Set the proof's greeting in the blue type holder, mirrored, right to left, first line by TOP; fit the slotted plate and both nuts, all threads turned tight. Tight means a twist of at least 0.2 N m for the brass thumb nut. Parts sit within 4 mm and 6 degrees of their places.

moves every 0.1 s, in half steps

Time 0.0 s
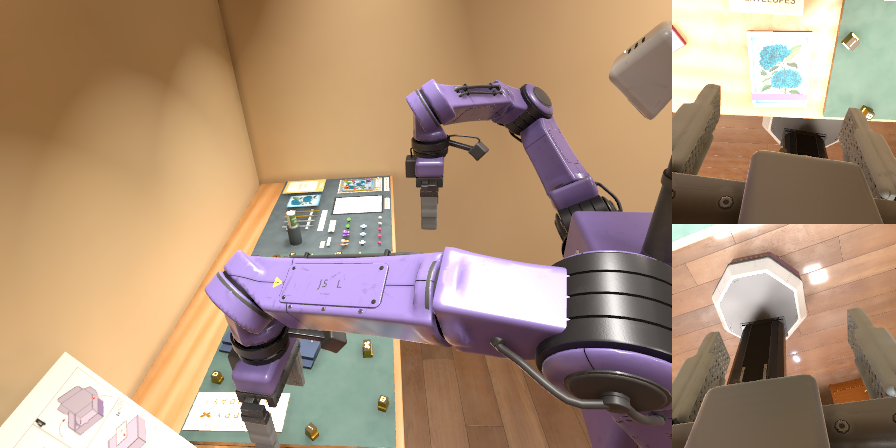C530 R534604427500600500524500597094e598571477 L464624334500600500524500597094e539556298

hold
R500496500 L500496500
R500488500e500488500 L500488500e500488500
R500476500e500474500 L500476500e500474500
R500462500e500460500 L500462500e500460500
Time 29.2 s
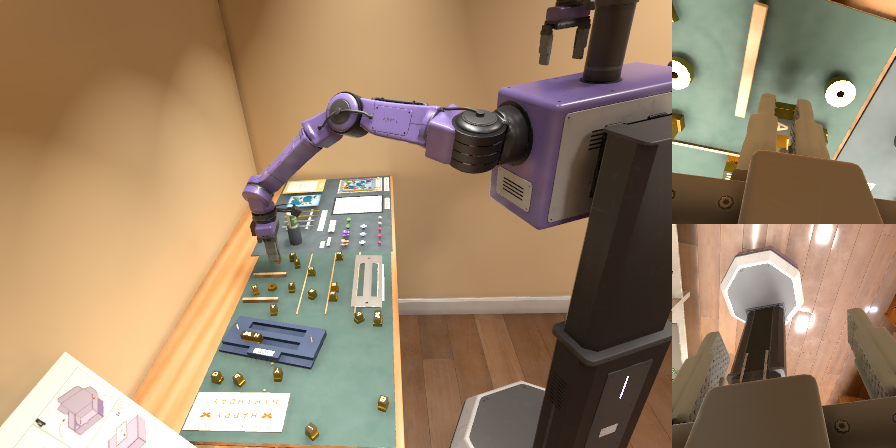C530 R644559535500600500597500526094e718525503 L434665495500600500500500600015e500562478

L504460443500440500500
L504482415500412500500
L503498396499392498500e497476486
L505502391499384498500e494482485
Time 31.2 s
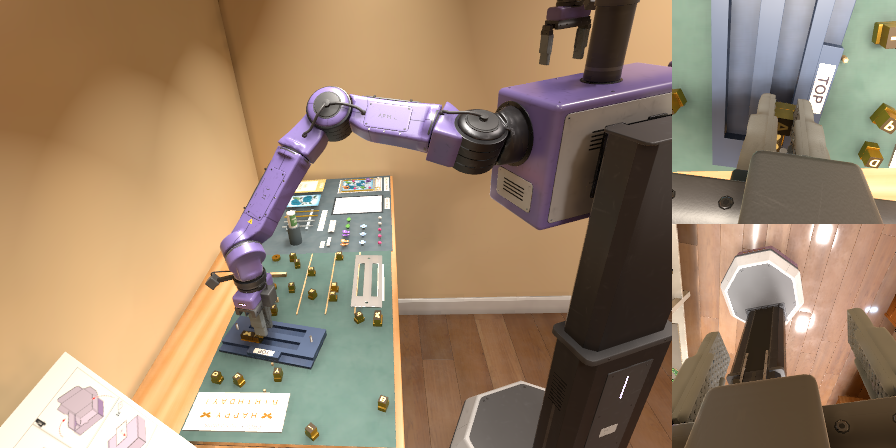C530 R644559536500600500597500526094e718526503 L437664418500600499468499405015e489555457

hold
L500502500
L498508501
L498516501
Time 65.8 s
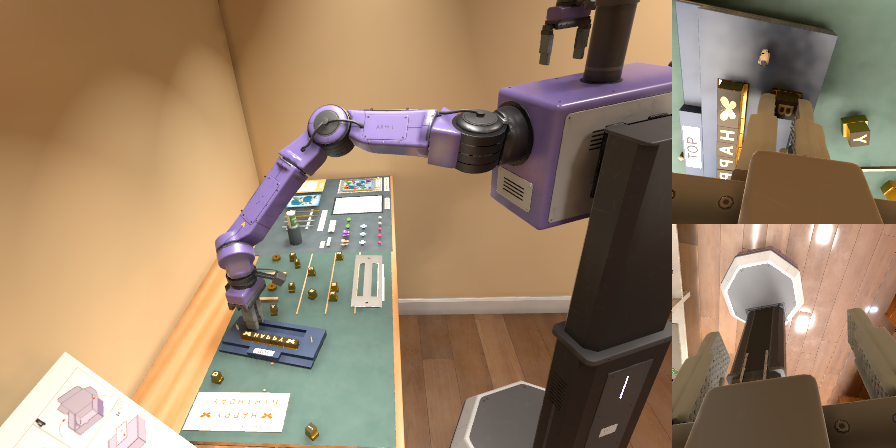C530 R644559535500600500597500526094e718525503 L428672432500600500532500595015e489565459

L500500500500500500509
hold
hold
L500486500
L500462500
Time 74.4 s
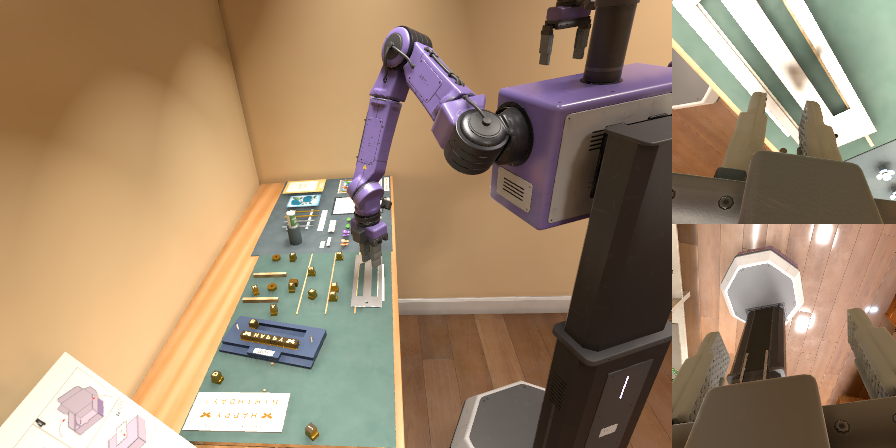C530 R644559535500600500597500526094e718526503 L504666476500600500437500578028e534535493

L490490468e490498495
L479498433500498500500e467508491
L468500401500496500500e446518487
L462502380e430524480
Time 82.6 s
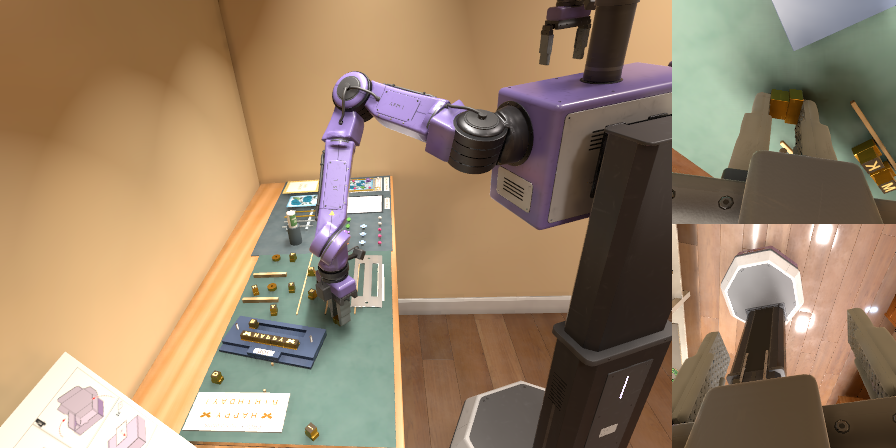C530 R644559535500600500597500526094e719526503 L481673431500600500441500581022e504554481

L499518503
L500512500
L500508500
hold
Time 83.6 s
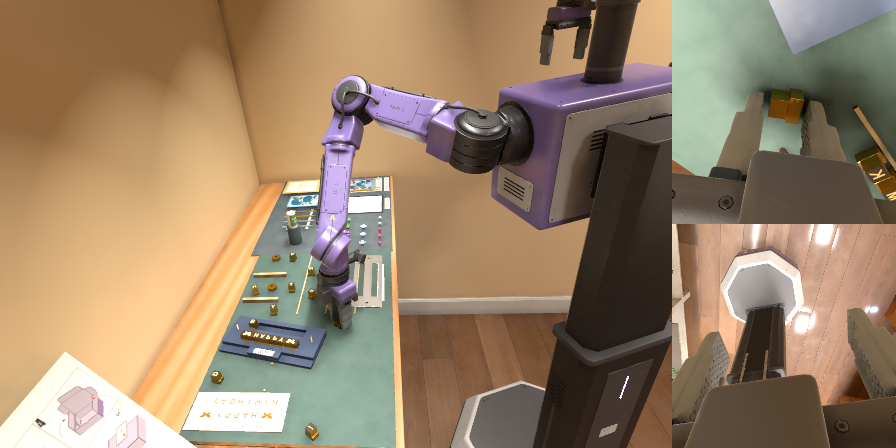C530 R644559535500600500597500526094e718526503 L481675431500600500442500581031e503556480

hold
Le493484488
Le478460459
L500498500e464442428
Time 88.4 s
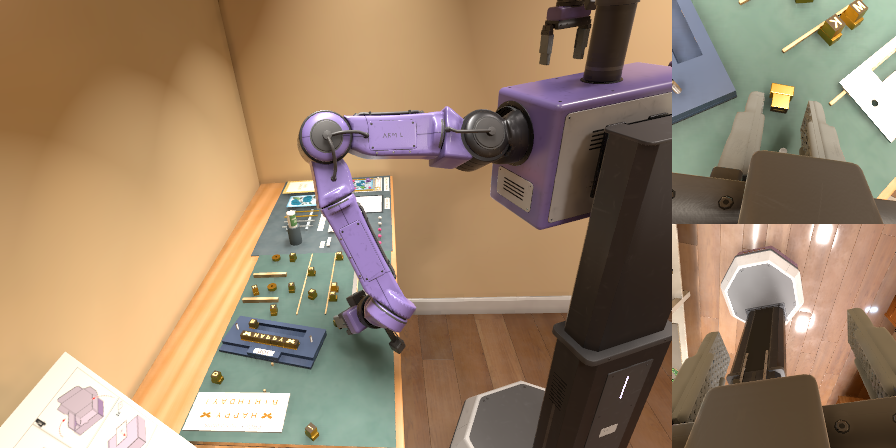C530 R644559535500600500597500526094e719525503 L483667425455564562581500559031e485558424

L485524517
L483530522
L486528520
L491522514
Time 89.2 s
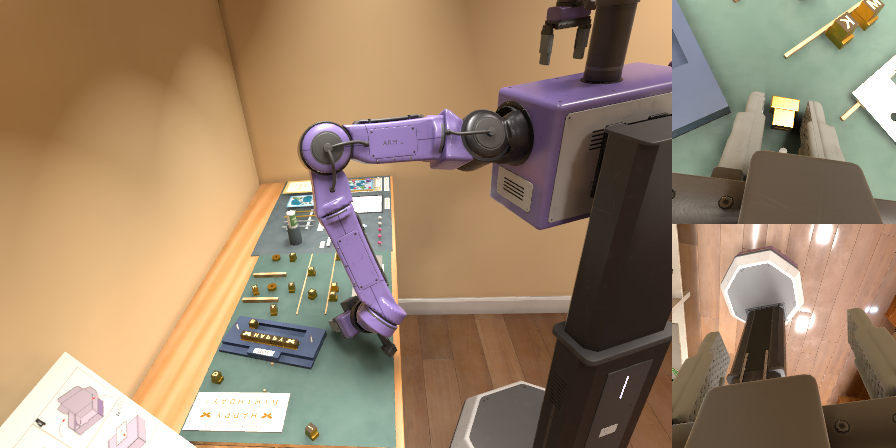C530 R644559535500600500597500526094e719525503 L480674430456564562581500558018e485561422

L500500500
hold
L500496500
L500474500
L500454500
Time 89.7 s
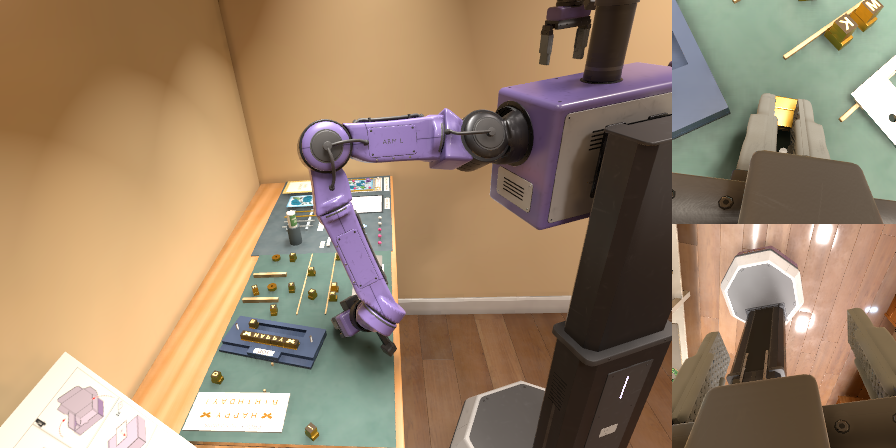C530 R644559535500600500597500526094e719525503 L480673430456565562581500558015e485560423

L500452500
L501466502497500499500
L499486503483500489500e509456529
L496500501468500478500
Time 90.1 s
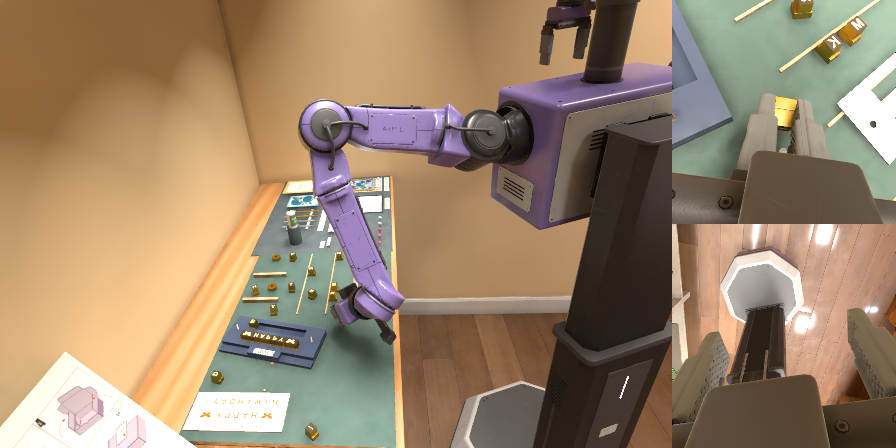C530 R644559535500600500597500526094e718525503 L480666430457568560581500558015e486552429

L497508503453500467500
L499510503444500460500
L501508504440502457500
L501506502440502457500
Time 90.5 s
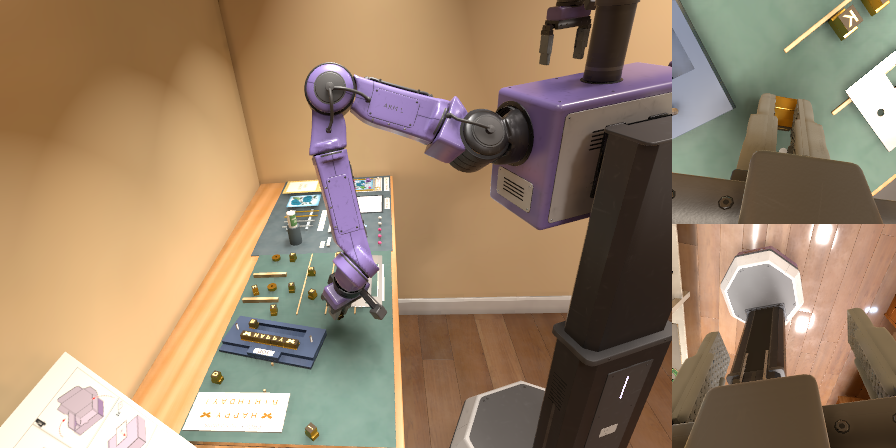C530 R644559535500600500597500526094e718525503 L479667431477591533582500558015e491540445

L500504500441500458500
L493500498442500460500e547510628
L493498498443500462500e561558663
L498498501441500458500
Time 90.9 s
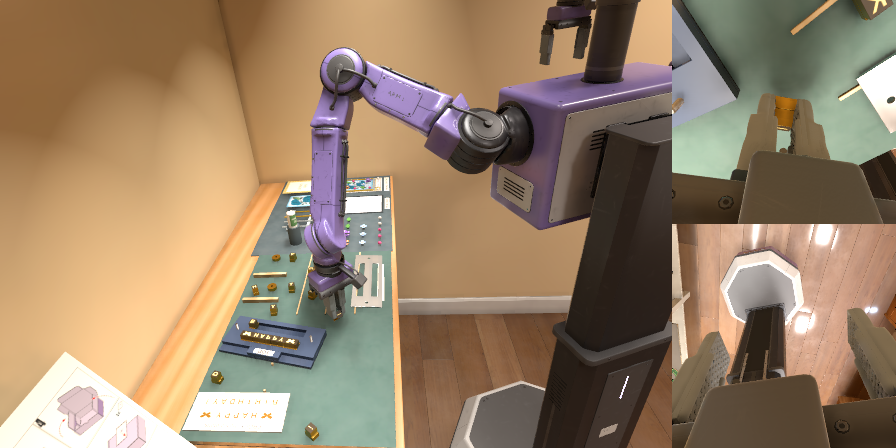C530 R644559535500600500597500526094e719525503 L478667431502600497582500558015e500540469

L503498503438500455500
L504496500438498455500
L503494497442498460500
L500492496450498466500e540610536
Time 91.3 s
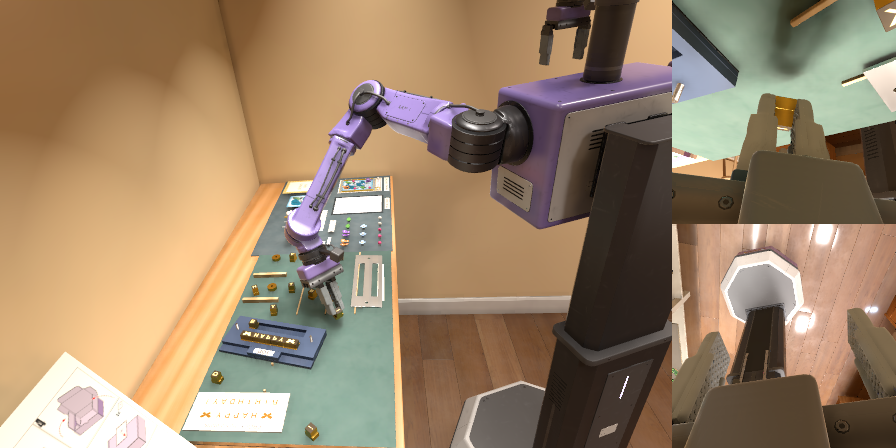C530 R644559536500600500597500526094e719525503 L479667432529587460582500558015e514564492

L499504496467500476500e529594519
L500520500484500487500e520578507
L502530499
L500528500500500500500
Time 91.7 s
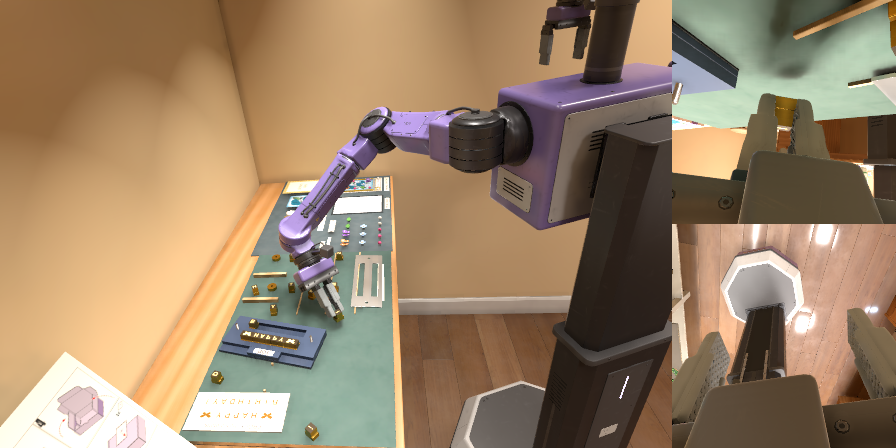C530 R644559535500600500597500526094e718526503 L479670431538576447581499558015e518580494

L500524500
L500520500
L500514500
L500508500
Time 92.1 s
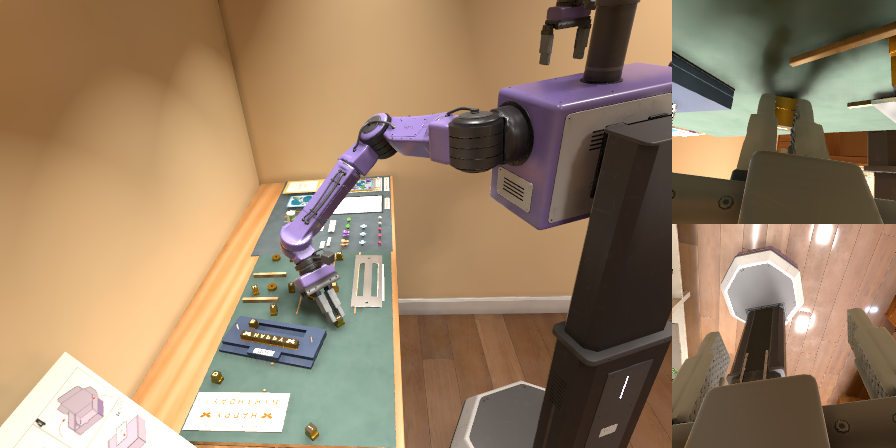C530 R644559535500600500597500526094e718526503 L479673431538576448582500558015e518582493

L500504500
hold
hold
hold
L500500500500500500513
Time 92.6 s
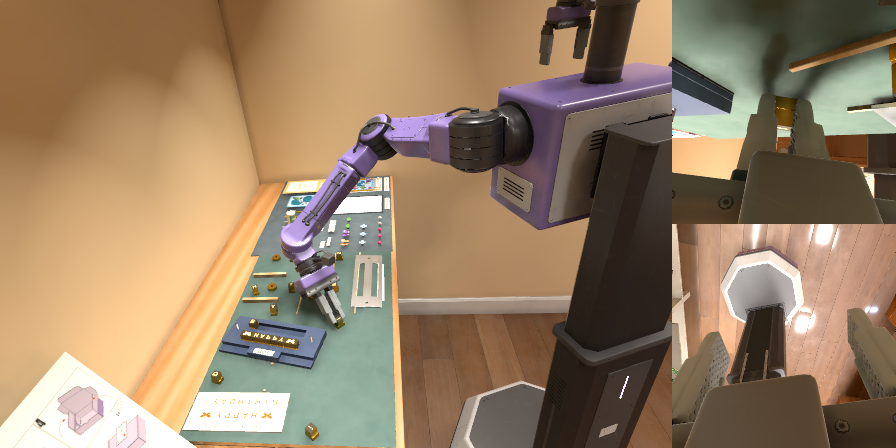C530 R644559535500600500597500526094e718526503 L479674431538577448581500558015e518583493

hold
hold
hold
L500490500
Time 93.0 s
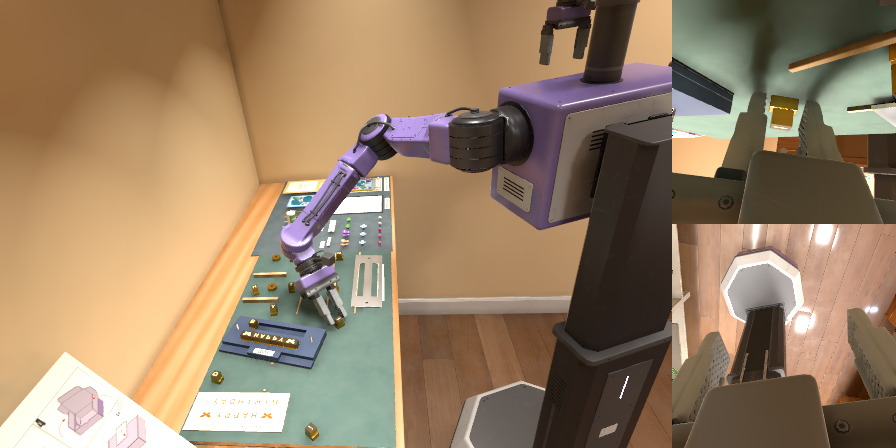C530 R644559535500600500597500526094e718526503 L479674431538577448581500558028e518583493

L500466500
L500454500503500501500
L503464497509500507500
L504486494521500516500
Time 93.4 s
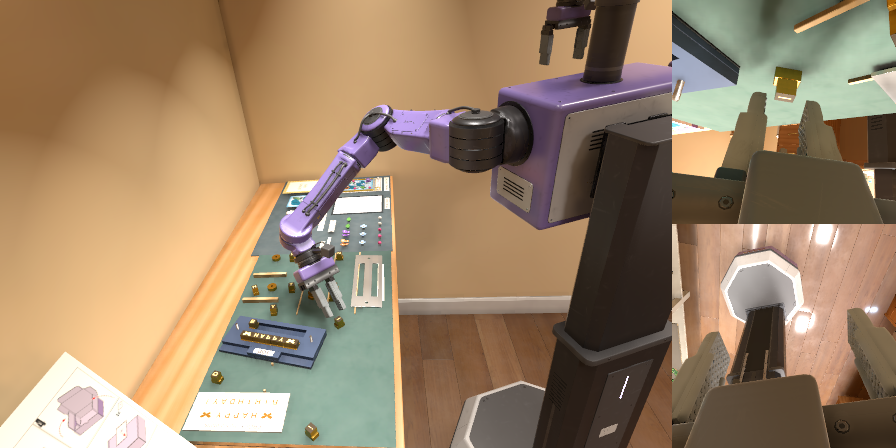C530 R644559535500600500597500526094e718525503 L479668431535580451582500558028e519578494

L506502493541500529500
L505508492558500540500e455388468
L506506489565500548500
L508502488560500543500
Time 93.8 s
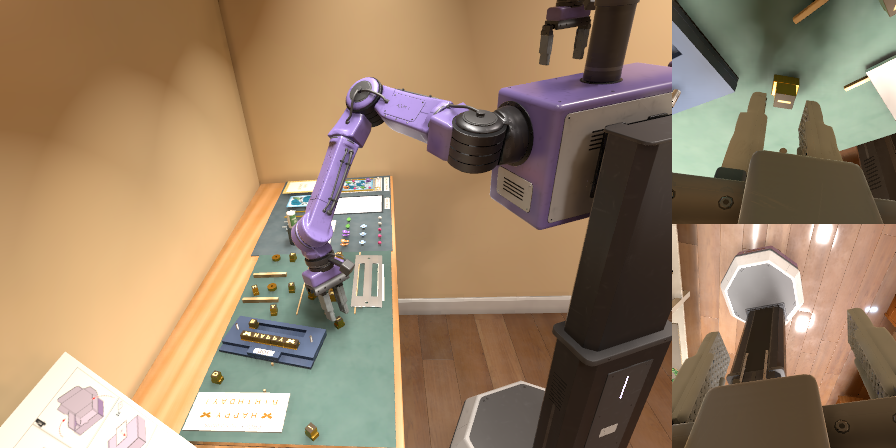C530 R644559536500600500597500526094e718526503 L480669430512598484582499558028e511560489

L509502490543500533500
L506502493525500520500
hold
hold
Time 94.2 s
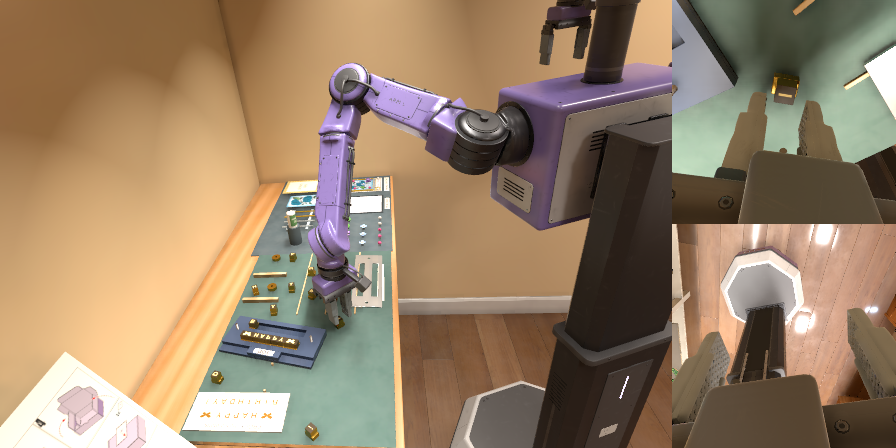C530 R644559535500600500597500526094e718526503 L481669428500600499582500558028e503549477

hold
hold
hold
L497508499
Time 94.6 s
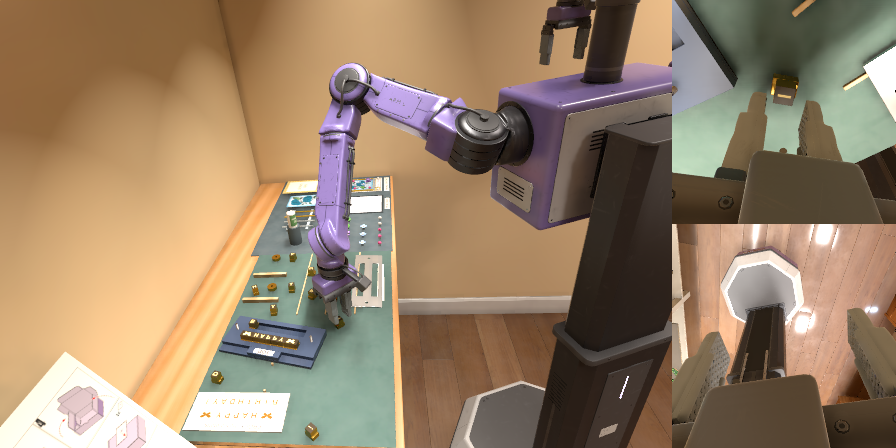C530 R644559535500600500597500526094e718526503 L481669428500600499582500558028e503549477

L497516499
L498520501502500499500
L500520500
L500516500
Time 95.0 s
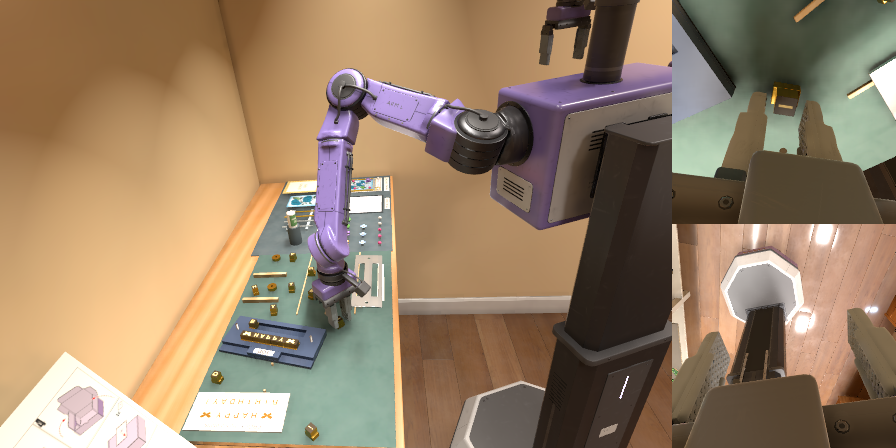C530 R644559535500600500597500526094e718526503 L481673428501600500582499558028e501551476

L502512499500500500472
hold
hold
hold
L500496500
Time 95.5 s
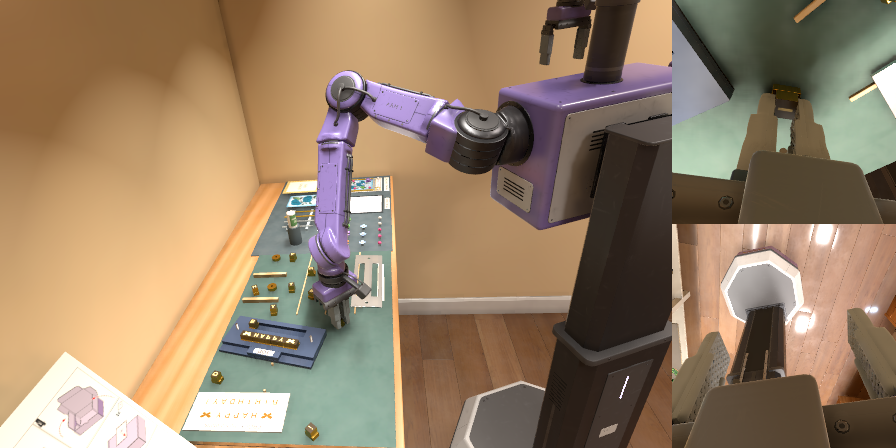C530 R644559535500600500597500526094e718526503 L481674428500600500582500558015e500552475

L500476500
L497450499
L485438501500494500500e523458510
L464440501500486500500
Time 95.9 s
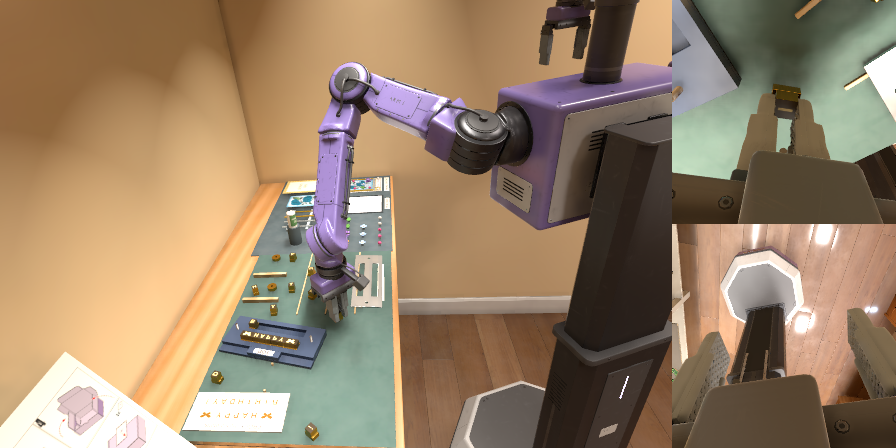C530 R644559535500600500597500526094e718525503 L480666428500600500581500558015e503547477

L424462503500472500500
L387484503500458500500
L362498504500450500500
L356502504500446500500
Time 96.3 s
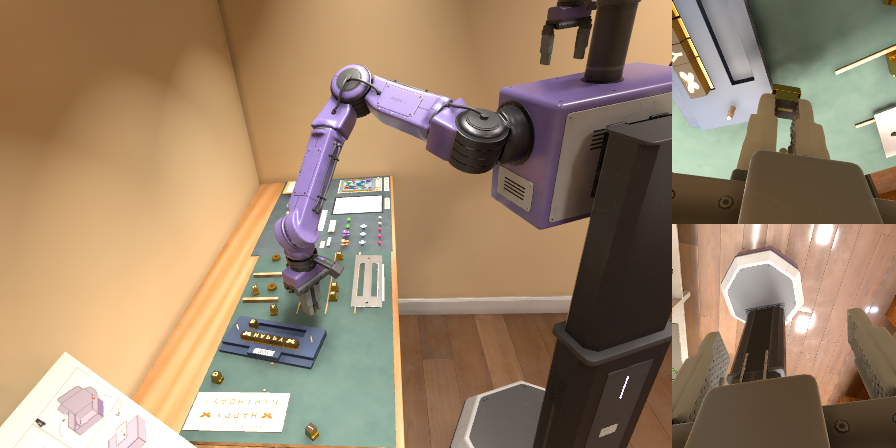C530 R644559535500600500597500526094e719525503 L462661429501600500565499576015e502552477

L357504506499446503500
L365508507499448503500e463570465
L397510505501460502500
L432510502501474502500
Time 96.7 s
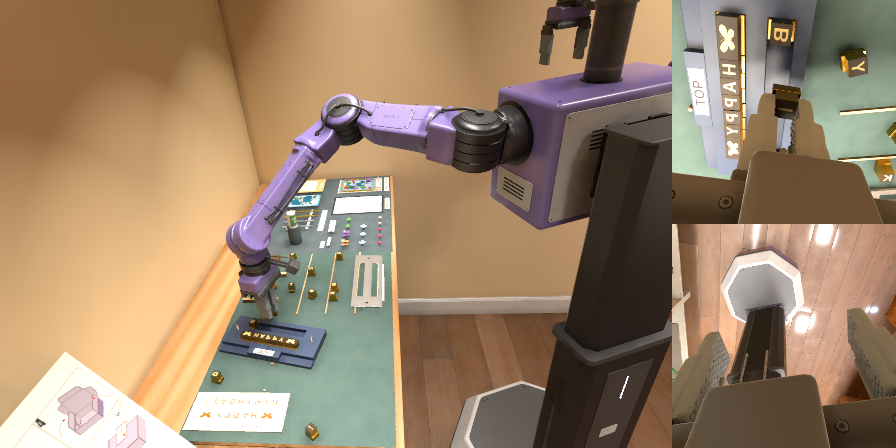C530 R644559535500600500597500526094e719525503 L439663430501600499540500592015e495565472

L466508500501486504500
hold
hold
hold
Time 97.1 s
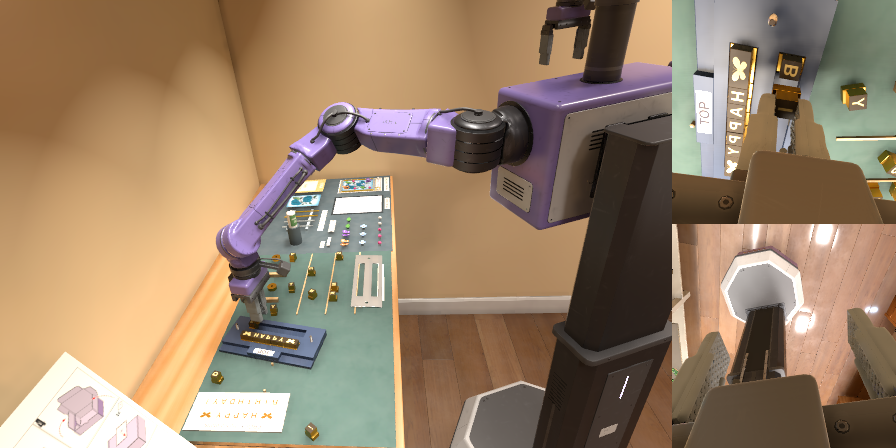C530 R644559535500600500597500526094e719525503 L433664430500600500532500595015e494567470

hold
L500508500
L498518501
L500524500
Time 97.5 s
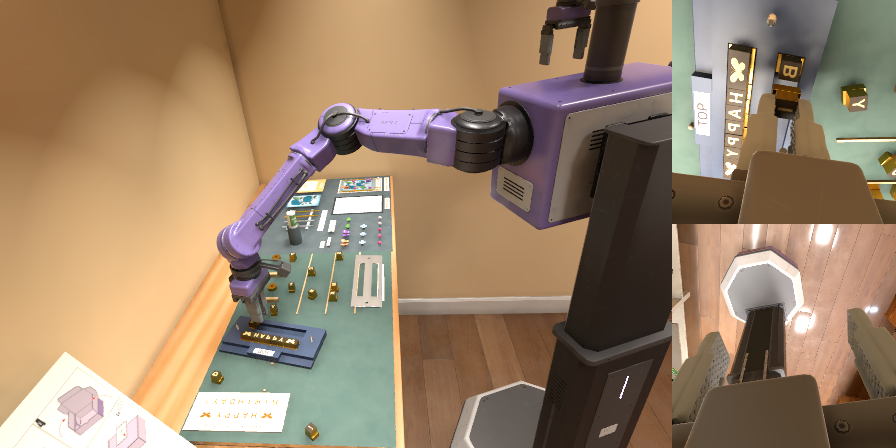C530 R644559535500600500597500526094e719525503 L433665430500600500532500595015e494568470

L500522500
L500518500
L500516500
L498516501
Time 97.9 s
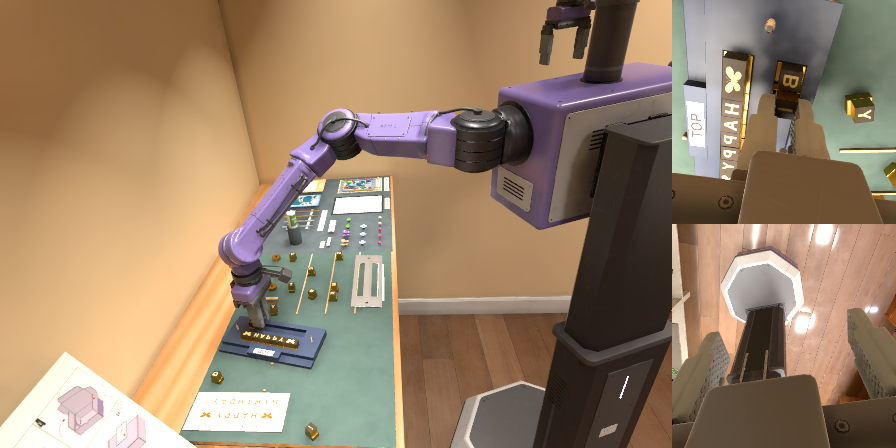C530 R644559535500600500597500526094e719525503 L433669431500600500532500595015e493571469

L498516501
hold
L500504500
hold
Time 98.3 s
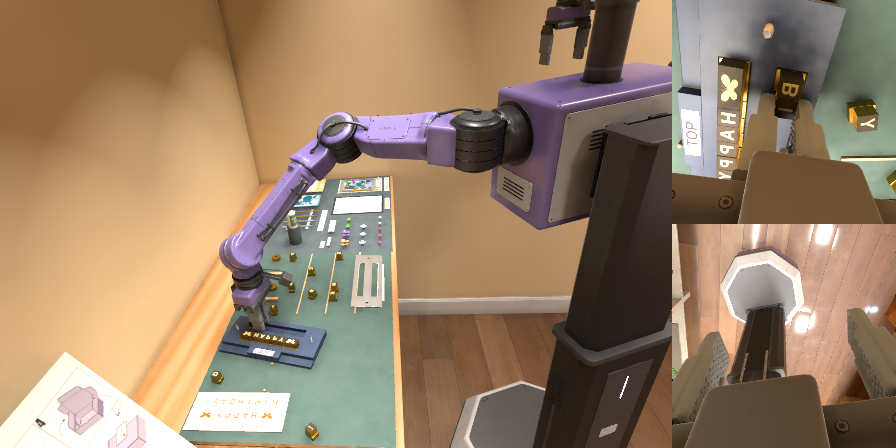C530 R644559535500600500597500526094e719525503 L432671431500600500532500595015e493572468

hold
L500500500500502500510
L500500500500502500509
hold
hold
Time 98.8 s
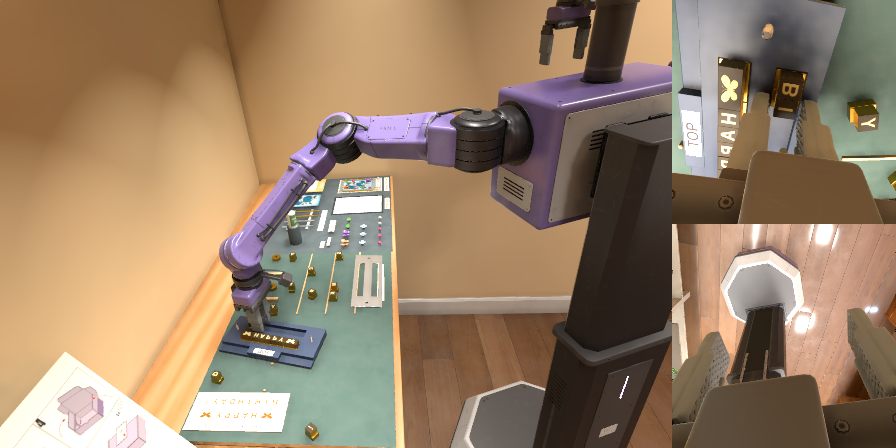C530 R644559535500600500597500526094e719525503 L432672431500600500533500594024e493572468

L500486500
L500462500
L507456506
L516470513500502500500
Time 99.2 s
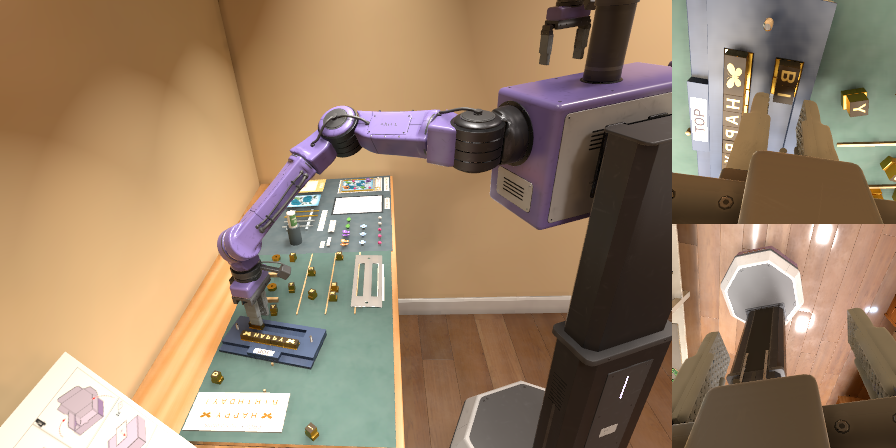C530 R644559535500600500597500526094e718525503 L433666431500600500533500594024e494569470

L536490531499510498504e520474531
L561498554499518498500e536462548
L582500574500524500500
L593500580500526500500
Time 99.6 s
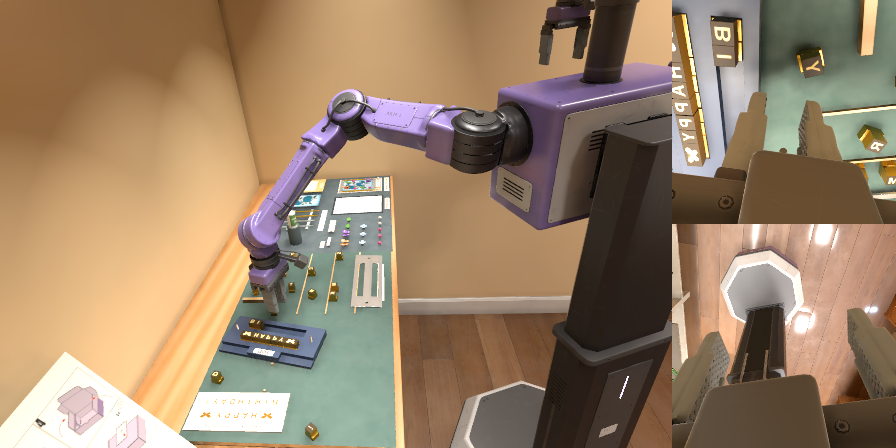C530 R643559535501600500597499526094e718525503 L444665442500600500544500590028e500563478

L596502581500526500500
L595508579499526498500
L580512568499522498500
L555516549499514498500e538484526
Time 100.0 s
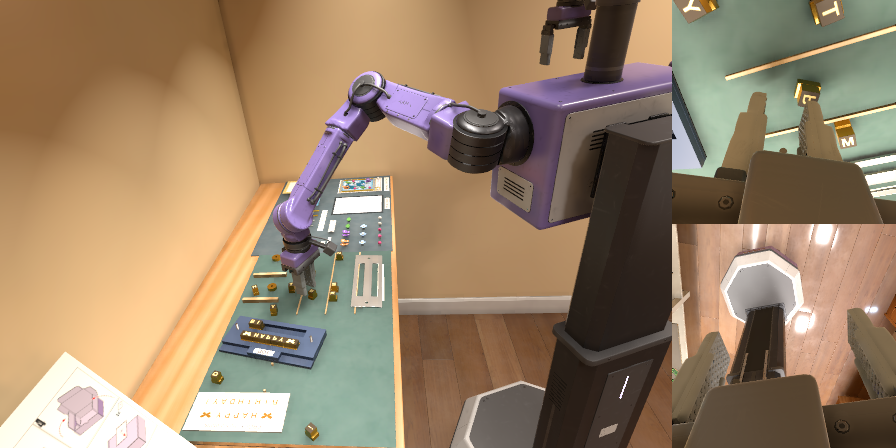C530 R644559535500600500597500526094e718525503 L461667455500600500557501582028e513557490

L532512526502508499500e517492511
L512506510e505496502
hold
L500500500499500498500
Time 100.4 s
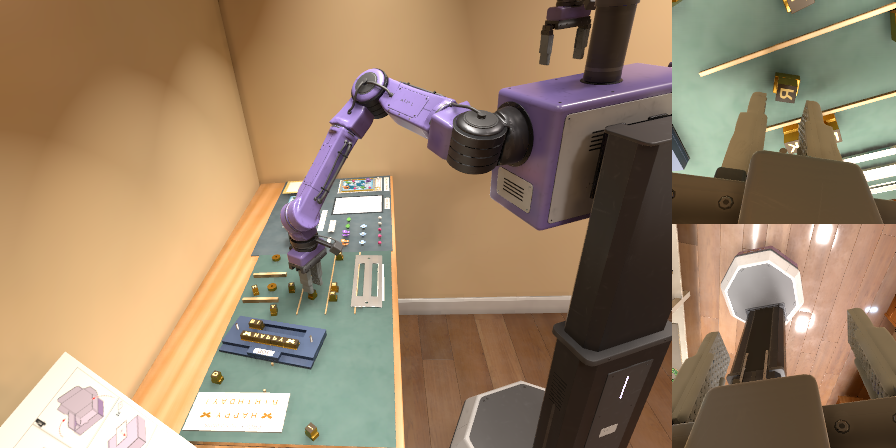C530 R644559535500600500597500526094e718526503 L464668458500600500559500581028e515555491

L500500500
hold
hold
L500510500500498500500
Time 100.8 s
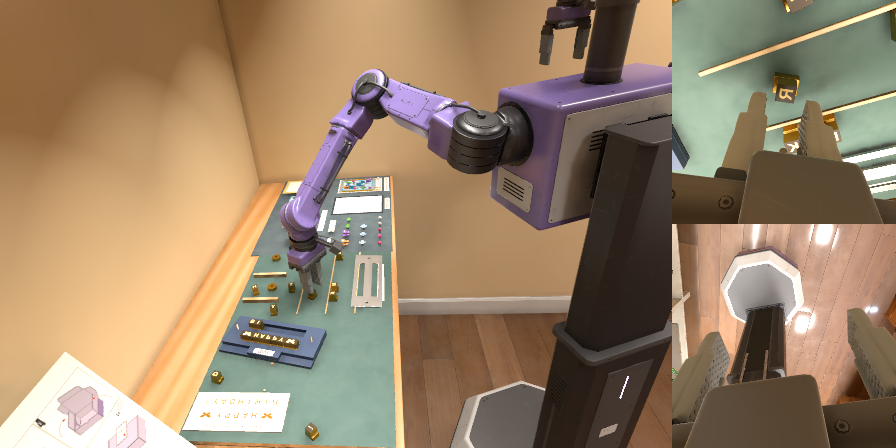C530 R644559535500600500597500526094e718526503 L464668458500600500559500581028e515556491

L500520500500496500500
L500526500
L500526500
L501520502
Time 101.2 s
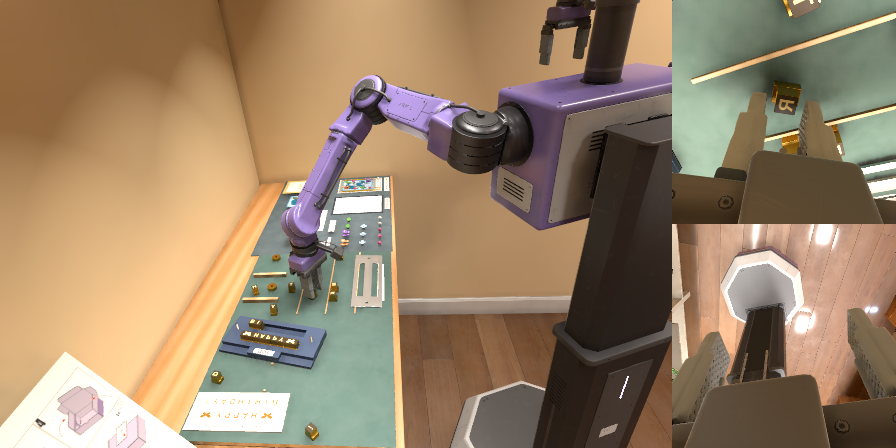C530 R644559535500600500597500526094e718526503 L464673458501600500558500582028e514559491

L500512500
L500506500
hold
L500500500
L500500500500500500472
